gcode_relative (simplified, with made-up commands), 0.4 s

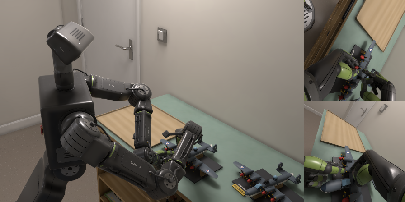R 496 71 79, 3 17 -98, 17 97 17, 0, tips 21 44 80, 18 47 124, 6 44 74, -10 40 66, -22 38 59. L 453 58 62, 97 25 -7, 18 -45 87, 6, tips 15 -36 124, 24 -57 125, 6 -56 125, -10 -41 61, -21 -40 55. Base. Camera -28 -1123 969, 28 85 -45, 95 -31 1

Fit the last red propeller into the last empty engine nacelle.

T1 G91 G1 X0.2 Y-0.5 Z-7.1
T2 G91 G1 X1.0 Y-0.1 Z-1.7 A0.0 B0.0 C0.0 S3.7
